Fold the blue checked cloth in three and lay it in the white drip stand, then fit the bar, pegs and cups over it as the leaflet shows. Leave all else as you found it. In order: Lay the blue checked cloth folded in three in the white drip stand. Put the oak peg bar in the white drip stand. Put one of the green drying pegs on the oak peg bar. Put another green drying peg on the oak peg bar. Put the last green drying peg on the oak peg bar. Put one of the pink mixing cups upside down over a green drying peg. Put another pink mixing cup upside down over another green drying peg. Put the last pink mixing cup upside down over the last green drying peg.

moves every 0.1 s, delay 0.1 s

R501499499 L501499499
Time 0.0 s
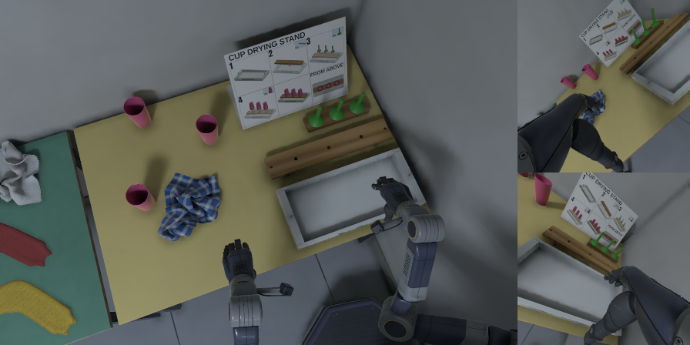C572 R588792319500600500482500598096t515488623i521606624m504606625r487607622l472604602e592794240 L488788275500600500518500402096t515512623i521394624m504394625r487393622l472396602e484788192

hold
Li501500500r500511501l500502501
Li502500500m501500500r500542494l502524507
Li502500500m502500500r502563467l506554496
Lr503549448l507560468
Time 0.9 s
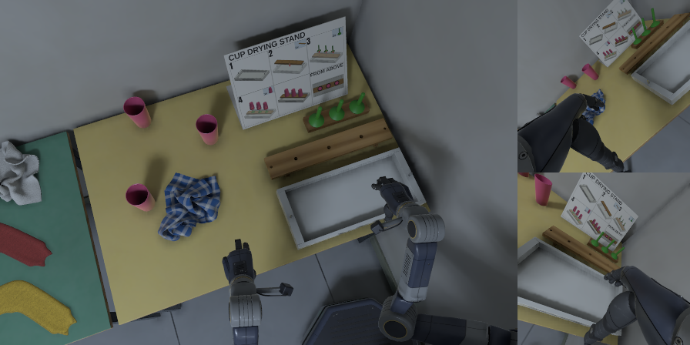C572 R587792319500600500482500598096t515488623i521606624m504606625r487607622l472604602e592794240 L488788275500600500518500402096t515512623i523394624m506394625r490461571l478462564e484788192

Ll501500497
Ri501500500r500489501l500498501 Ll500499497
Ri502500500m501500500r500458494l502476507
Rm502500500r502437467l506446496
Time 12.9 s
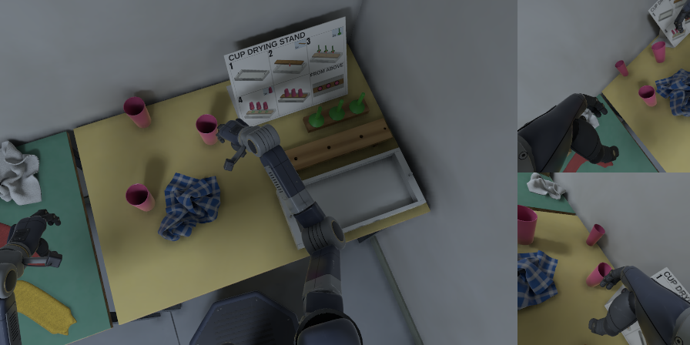C572 R477793366500600500428500569059t515509624i524581625m506585625r490540566l478539559e540768291 L371755292501600500513500401059t515491624i524419625m506415625r490460566l479461560e358748202

Rt500510500i500495500m500488500 L537526540501508500500t500490500i500512500m500512500
Rt500508500i500496500m500495500 L537525540501508500500t500490500i500505500m500512500
Rt500502500i500498500m500496500 L536525540501508500500t500491500i500505500m500505500
Rt500499500i500499500m500499500 L536525540501509500500t500497500i500503500m500505500e511505536
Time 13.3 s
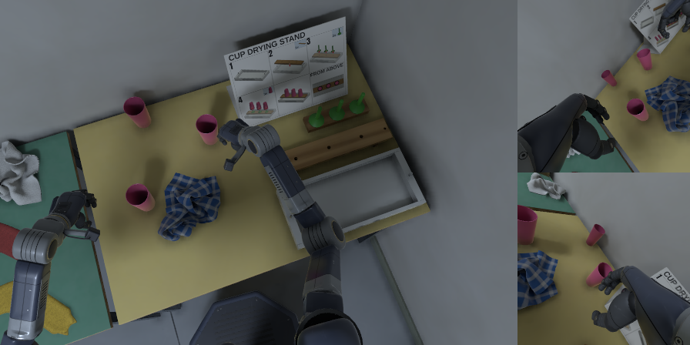C572 R477793366500600500428500569038t515521624i524573625m506574625r490540566l478539559e540769291 L386766310500600500500500400033t515478624i524430625m506430625r490460566l479461560e360751217

Rt500507499i500495499m500494499r500500499l501501499 L536526540501509500500t500496500i500503500e513504536
Rt500502500i500499500m500499500r500501500l501500500 L536526540501508500500t500496499i500503499m500503499e516504536
Rt501508499i500496500m500496499r500500499 L535526540501508500500t501486496i499507498m500507497r500500498l500500498
Rt500498500i500502500m500502500r500500501l500500501 L535525540501508500500t500499500i500499500m501500500r499500500l501500500
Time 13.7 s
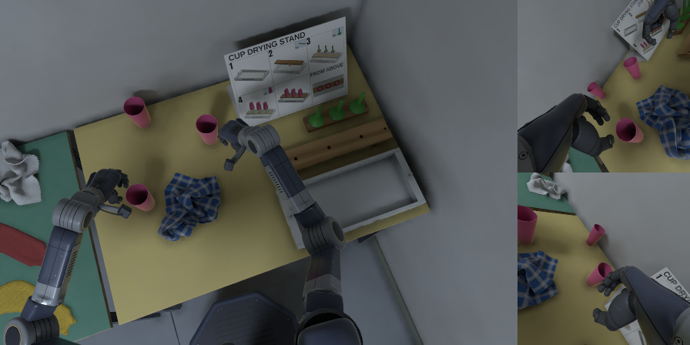C572 R477793366500600500428500569031t515524624i524570625m506570625r490540566l479539559e540768291 L402778328501600500487500401023t515472624i524435625m506434625r490460566l479461560e366753233

Ri500502500 L535526540501508500500i500498501r500500501l500500501
L535525539501508500500
L533523537502508500500i500499500e526498533
L529520532502507500500
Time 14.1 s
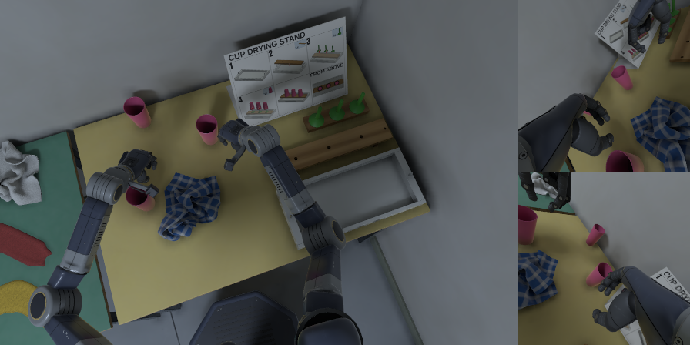C572 R478793366500600500428500569034t515523624i524571625m506572625r490540566l479539560e540768290 L417790346501600500475500403023t515472624i524434625m507434625r490460566l478461560e376754249

L522515526501505500500t500501500
L512508514
L503501504
L499499499501500500500
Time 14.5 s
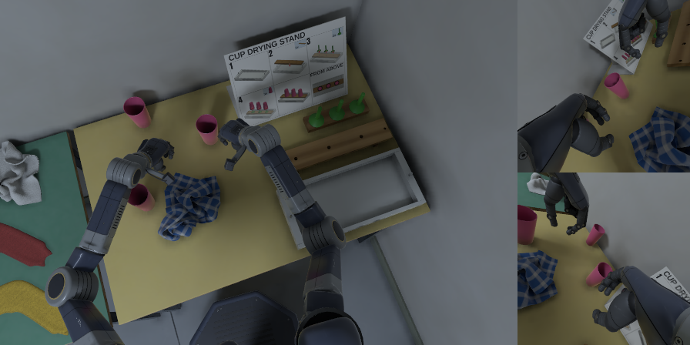C572 R478793366500600500428500569034t515522624i524571625m506572625r490540567l479539560e540769291 L425796355500600500469501405024t515473624i524434625m507434625r490460566l478461560e385753258

hold
L499499499501500500500
L500499499
hold
L500502499
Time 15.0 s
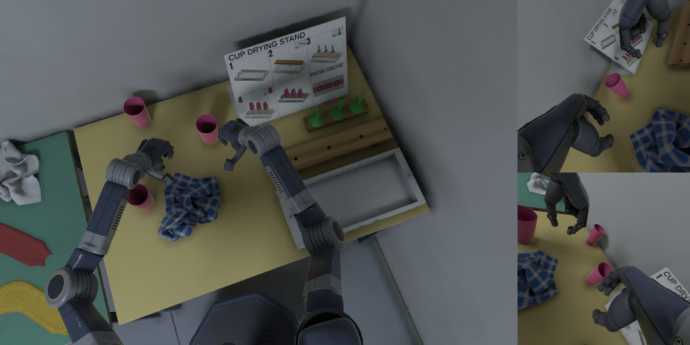C572 R478793366500600500428500569034t515522624i524571625m506572625r490540567l479539560e540769291 L425795355501600502469502405024t515473624i524434625m507434625r490460566l478461560e385753258

L500515498
L500532498
L500547498
L500556498e513520497
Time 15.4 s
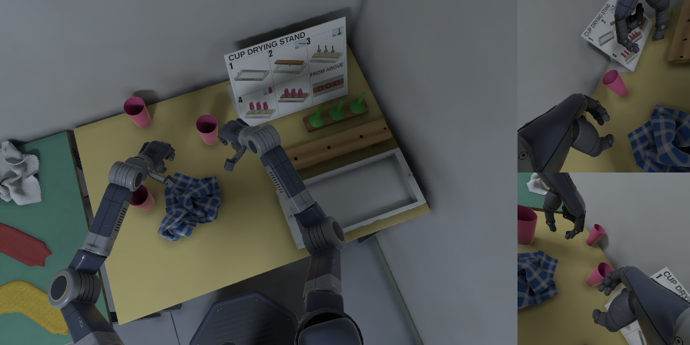C572 R478793366500600500428500569034t515522624i524571625m506572625r490540567l479539560e540769291 L425803355501600501469502405024t515473624i524434625m507434625r490460566l478461560e386757257

L500559498e515518498
L500555498e517516500
L501545498
L500535498
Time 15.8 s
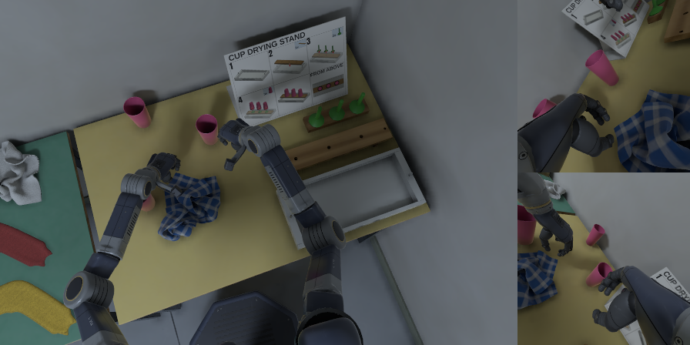C572 R478793366500600500428500569034t515522624i524571625m506572625r490540567l479539560e540768290 L425827355501600501468501405024t515473624i524434625m507434625r490460566l478461560e392765256

L500527499
L500521498
L500511498
hold
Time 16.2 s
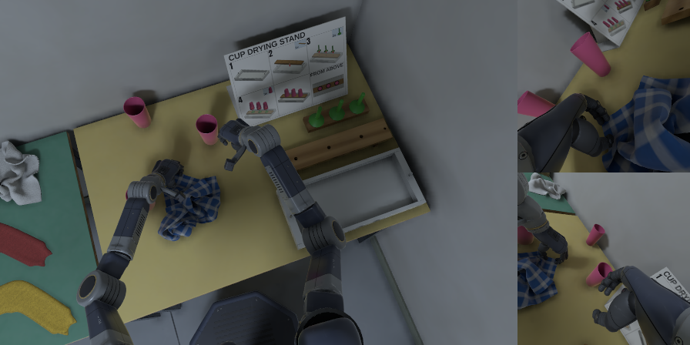C572 R478793366500600500428500569034t515522624i524571625m506572625r490540567l479539560e540768290 L425840355501600502469502405025t515473624i524434625m507434625r490460566l478461560e398769256

hold
Lt501497500i500501500m499502500r500500499l501500499
Lt501489498i499505499m499505498r500500498l501500498
L500505498t503475492i499511497m499512495r500500497l500500497
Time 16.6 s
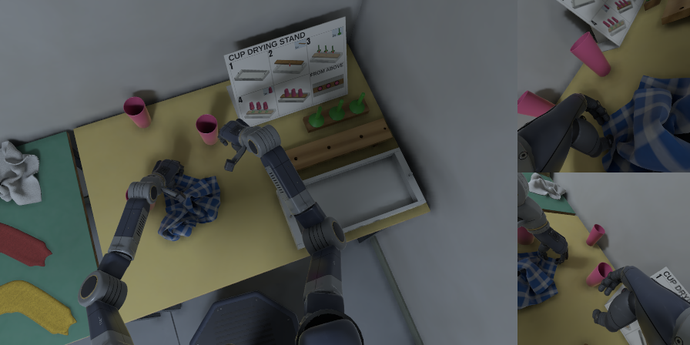C572 R478793366500600500428500569034t515522624i524571625m506572625r490540567l479539560e540768291 L425840355501600502469502405024t515473624i524434625m507434625r490460566l479461560e398768257

Lt505463483i498518494m499518492r500500497l500500497
Lt505468482i498518493m499516492r500500497
Lt504474485m500512495r500500497l501499498
Li497516494r500500497l501499498
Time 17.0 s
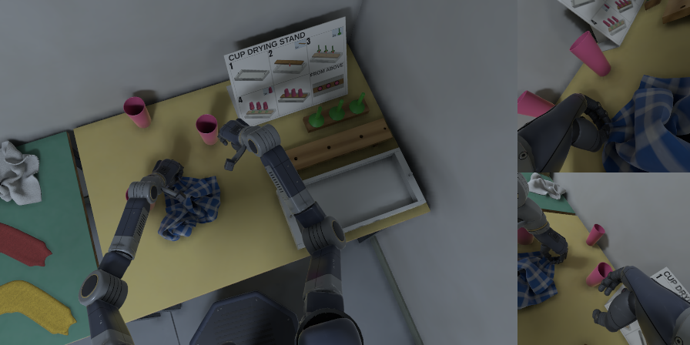C572 R478793366500600500428500569034t515522624i524571625m506572625r490540567l479539560e540768291 L425841355501600502469502405000t517455619i523442623m505447620r490460562l479460556e399769257

Lt503473484i496517493m500510495r500500497l500499498
Lt503472483i496519493m499512494r500500497l500500498
Li497520492r500499497l500500498
Lt504471483l500499498
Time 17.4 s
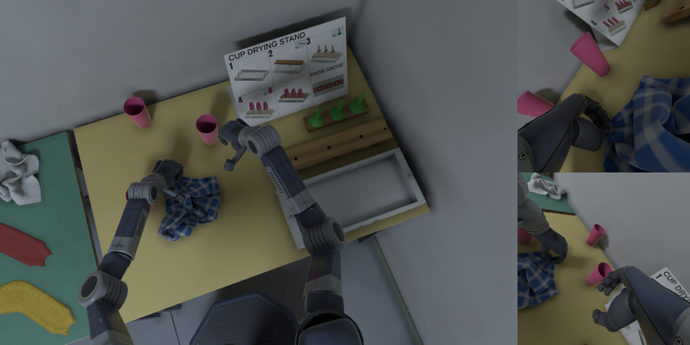C572 R478793366500600500428500569034t515522624i524571625m506572625r490540567l479539560e540768290 L425841355501600502469502405000t516454620i522441624m504449620r490460559l479459554e398769256

L499501497t504470482i497521492m502510495l500499498
L501489497r499499499
L501474498t504470481m501512494
L502462498500499500500t503469481i492519492m499514493r499498499
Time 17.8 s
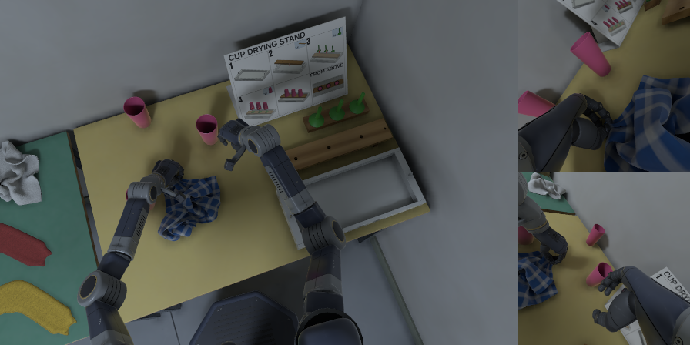C572 R478793366500600500428500569034t515522624i524571625m506572625r490540567l479539560e540768291 L425839355501600502469502405000t518453620i527445624m506450621r490459557l478458551e397769256

L503459495501499500500e483489497
L505455492503498499500t503468480i492519491m498514492e481491494
L506452490505498499500t504467479i492521490m499515491e481493491
L507451488505497499500e484494491
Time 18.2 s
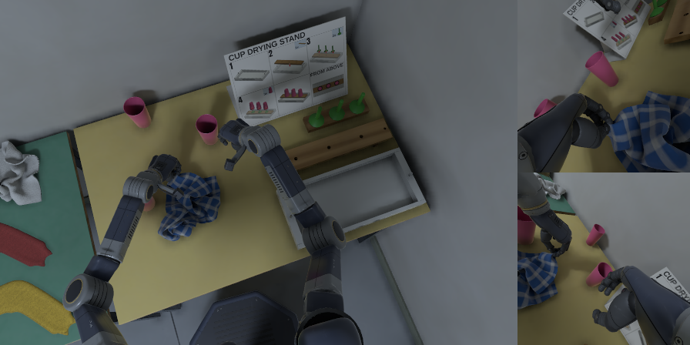C572 R478793366500600500428500569034t515522624i524571625m506572625r490540567l479539560e540768290 L426822353501600504470504405000t517453621i525445625m506451622r490457556l478458551e390765254

L508451488505497498500i494522489e487494493
L509450489505497498500e489493495
L509451488505497499500e491492498
L508451488505497499500e491490499
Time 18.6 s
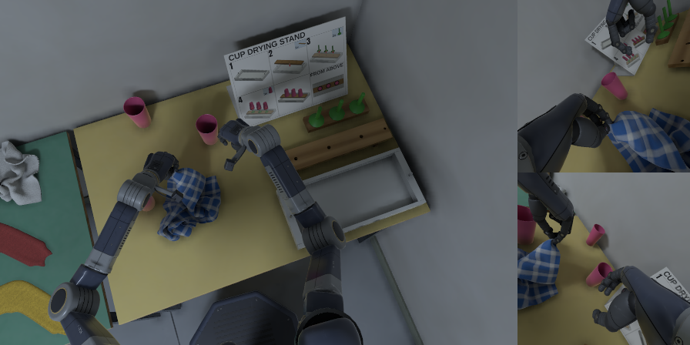C572 R478793366500600500428500569034t515522624i524571625m506572625r490540567l479539560e540768291 L429801349503599513475513404000t517453621i525445625m505451622r490457556l478458551e383763249

L508451488505497498500e492489501
L507453489505497498500e494489502
L507457490505498499500e496489504
L506465491504498499500e497490504
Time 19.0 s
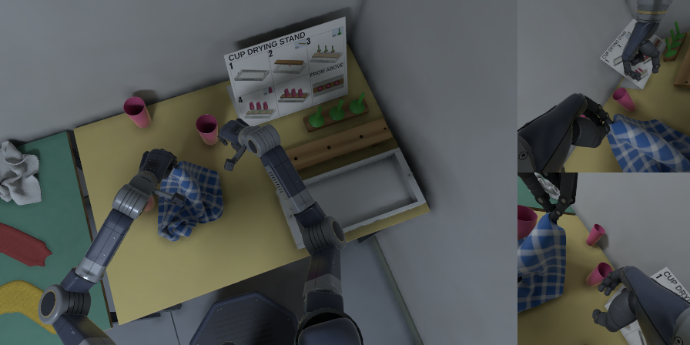C572 R478793366500600500428500569034t515522624i524571625m506572625r490540567l479539560e540768291 L433780345504598521480521404000t516453621i524445625m505452622r490457556l478458551e379759249

L505475493503499499500
L502486496
L501495498
hold
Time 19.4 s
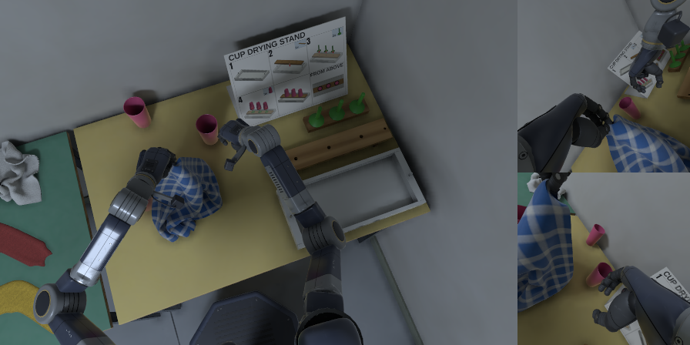C572 R478793366500600500428500569034t515522624i524571625m506572625r490540567l479539560e540768291 L435768342505597526482526405000t516453621i524445625m505452622r490457556l478458551e378756250

hold
hold
hold
hold
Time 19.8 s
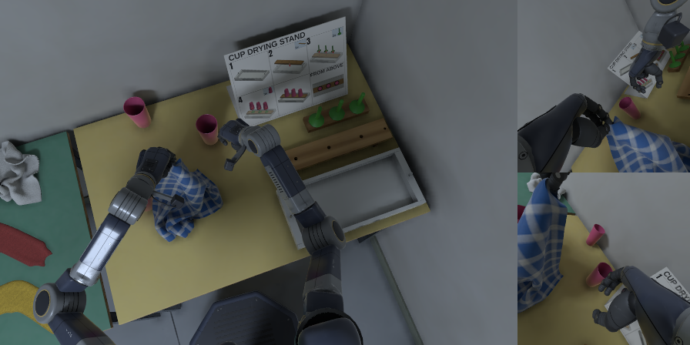C572 R478793366500600500428500569034t515522624i524571625m506572625r490540567l479539560e540768291 L435768342505597525482526405000t516453621i524445625m505452622r490457556l478458551e378755250

L500499498
L500499498500499500500
hold
hold
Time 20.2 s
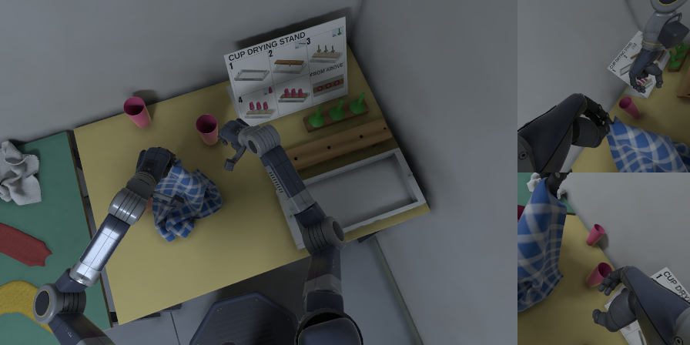C572 R478793366500600500428500569034t515522624i524571625m506572625r490540567l479539560e540768291 L435768342505597525482526405000t516453621i524445625m505452622r490457556l478458551e378755250

hold
L495506488499500500500
L488513478498500501500
L484517473497499501500
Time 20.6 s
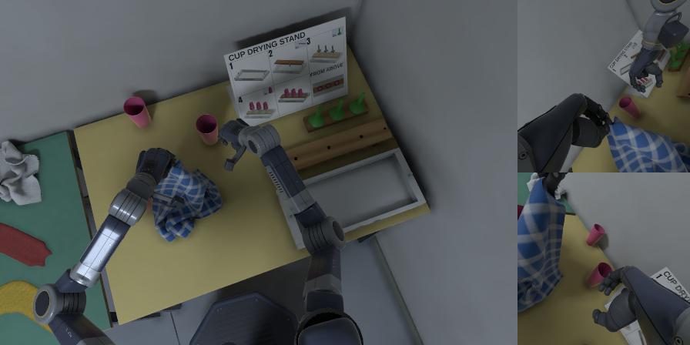C572 R478793366500600500428500569034t515522624i524571625m506572625r490540567l479539560e540768291 L434769340505597525482525405000t516453621i524445625m505452622r490457556l478458551e378756249

R498499498 L483519472496499500500
R489504496 L482523473495500500500e491512473
R479509494 L483526476495500501500e493511474
R474512492 L484529480496499501500e497513476
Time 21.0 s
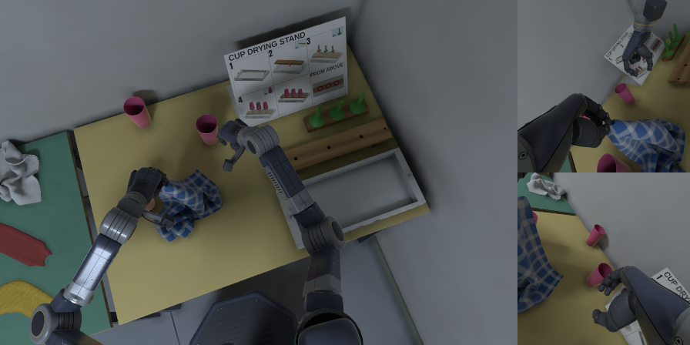C572 R476794366500600500428500569034t515522624i524571625m506572625r490540567l479539560e539769291 L426778329504598519483520403000t516453621i524445625m505452622r490457556l478458551e374763237

R473512492501501501500 L486531482496499501500i494523489
R474512492 L489533484495499501500
R474511492 L492533486495499501500
R474511492501501501500 L494530489496499501500m499515491
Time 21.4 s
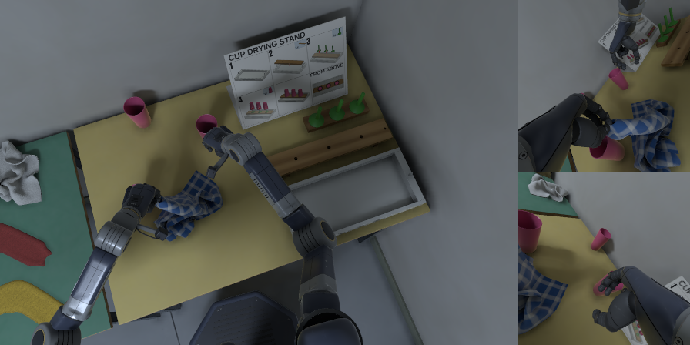C572 R464799363499600500429499570034t515522624i524571625m506572625r490540567l479539560e534770290 L420792321502599513484513402000t517453621i525445626m505452622r490457556l478458551e373769226

R474512492 L496524491
R476511493 L498513495499500501500t505466478m499515490
R480509493501500500500
R488504496 L501499499
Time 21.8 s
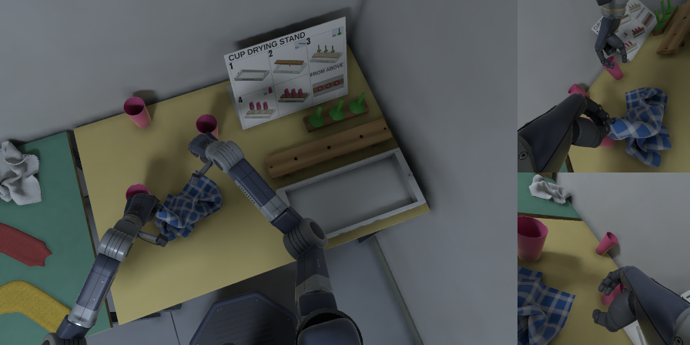C572 R452804360499600501429498571034t515522624i524571625m506572625r490540567l479539560e528771289 L418802317501600509485509402000t517453621i525445626m506452623r490457556l478458551e375774221

R497501498
hold
hold
hold
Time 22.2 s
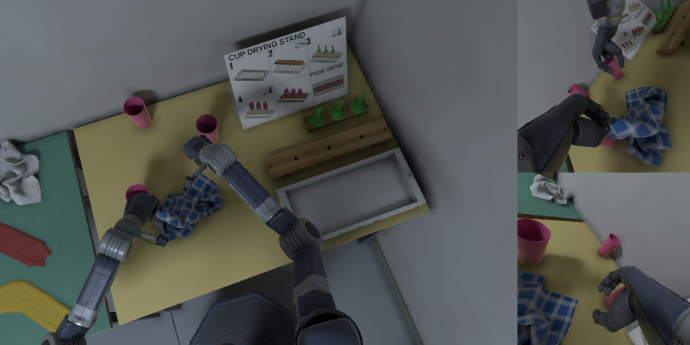C572 R449806359499600502429498571034t515522624i524571625m506572625r490540567l479539560e526771289 L418802317501600509484509402000t517453622i525445626m506452623r490457556l478458551e375774221

hold
hold
R499513497500497500500
R498527495500494500500
R497539493500492501500
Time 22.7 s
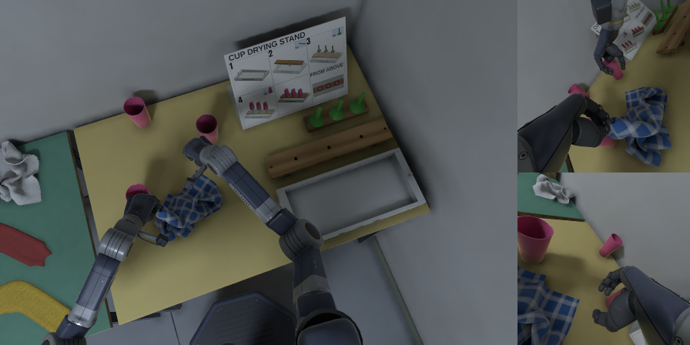C572 R449810359499600502427498568034t515522624i524571625m506572625r490540567l479539560e526771289 L418802317501600509484509402000t517453622i525445626m506452623r490457556l478458551e375774221

R496544493500491501500
R497545493500490500500
R498540494501491500500
R498533495501494501500
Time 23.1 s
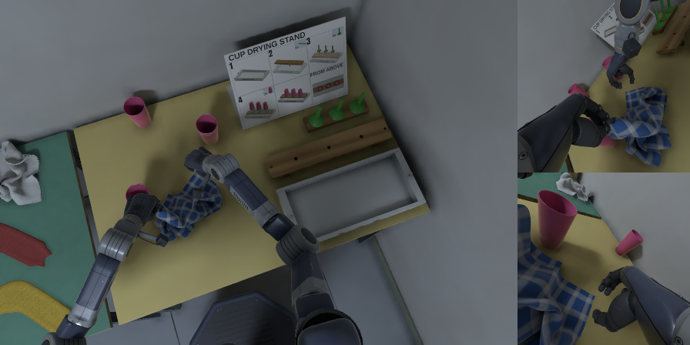C572 R447829356498600501418498558034t515522624i524571625m506572625r490540567l479539560e524775286 L418802317501600509484509402000t517453622i525445626m506452623r490457556l478458551e375774221

R500526497
R500520498
R501517498500500500500
R501509498
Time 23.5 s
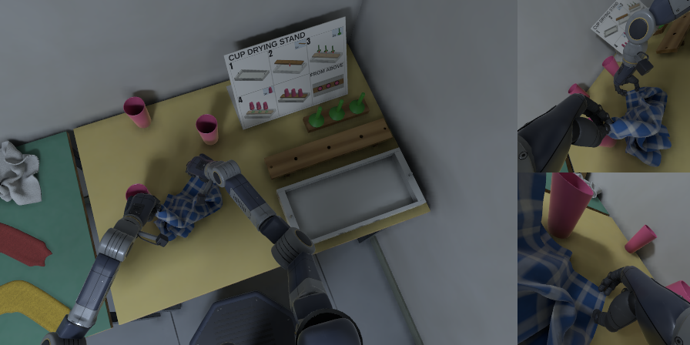C572 R446840355497600501416497555034t515522624i524571625m506572625r490540567l479539560e521776284 L418802317501600509484509402000t517453622i525445626m506452623r490457556l478458551e375774221

R502506498
hold
hold
Rt501504500i500498500m500499500r500500499l500500499
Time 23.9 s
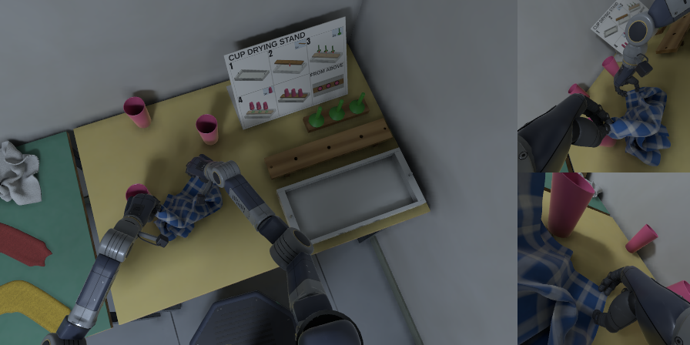C572 R446840356498600502416497554035t515522624i524571625m506572625r490540567l479539560e519775284 L418802317501600509484509402000t517453622i525445626m506452623r490457556l478458551e375774221

Rt501517497i499492499m500492498r500500497l500500498
Rt503532490i498484496m500485495l500500497
Rt505542482i498479493m499480492r500500497
Ri498482493m499484493r500500497l501501497
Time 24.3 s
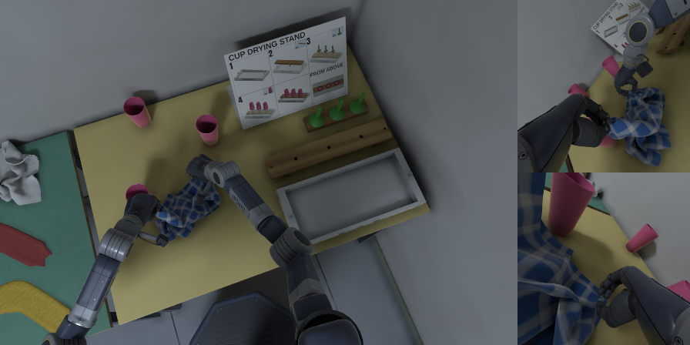C572 R446841356498600502416497554001t517544618i522560623m506560621r490540564l479539557e519776284 L418802317501600509484509402000t517453622i525445626m506452623r490457556l478458551e375774221

Rt503523488i498485495m499487495r500500497
Rt503523487i498484494m500487495r500500497l501501498
Rt503524486i498482493m500486494r500500497l500500498
Rt503526485i498481492m500485493l500500498
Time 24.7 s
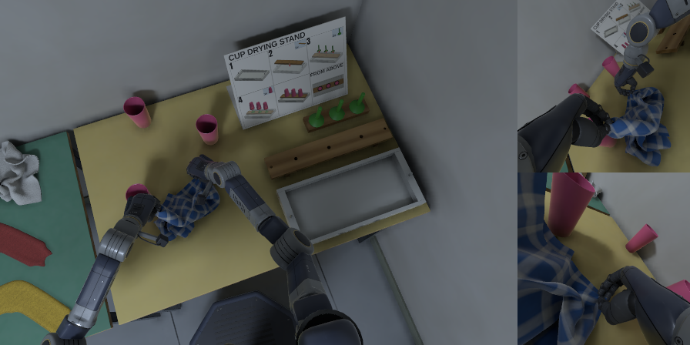C572 R446841356497600502416496554000t517546619i523560623m506557622r490540560l479540554e520776284 L418802317501600509484509402000t517453622i525445626m506452623r490457556l478458551e375774221

Rt503526485i497480493r500501497l500500498
R502496498m499485492l500501498e503497503
R502484498t503528484i497479492m499484492
R501472500i499478490r499501499l500501499
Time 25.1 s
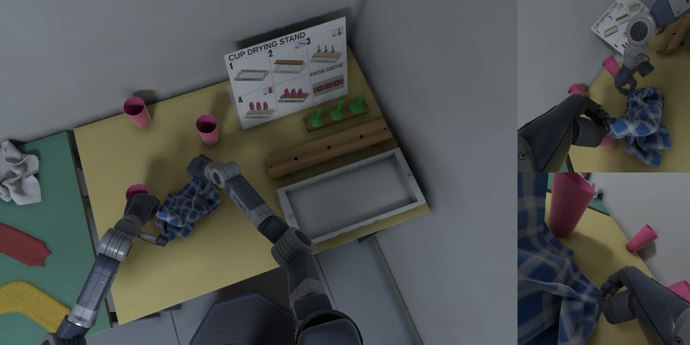C572 R446839355498600501416497554000t516547619i520560625m503551620r491541557l479541552e520776284 L418802317501600509484509402000t517453622i525445626m506452623r490457556l478458551e375774221

R500465499t505528483i501477490m503492496
R501464499i501476490m503491496r499502499
R501465499i499475490m501490495
R500475500t503529482
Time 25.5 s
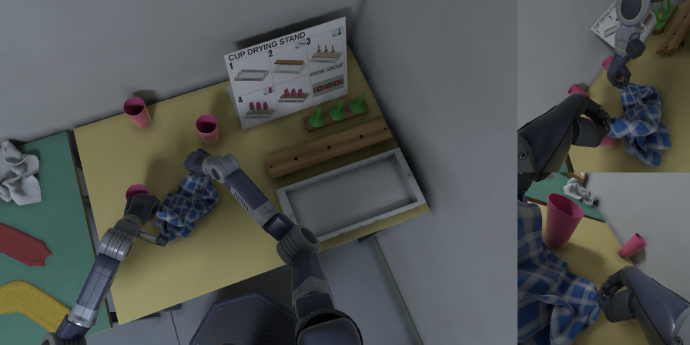C572 R446825356497600502416497555000t518548619i522560625m504547620r490542556l478542551e524775286 L418802317501600509484509402000t517453622i525445626m506452623r490457556l478458551e375774221

R500489499i497474489
Rt504520488m500497499
Rt505515490i496480490
Rt505516490i496479490m500496499
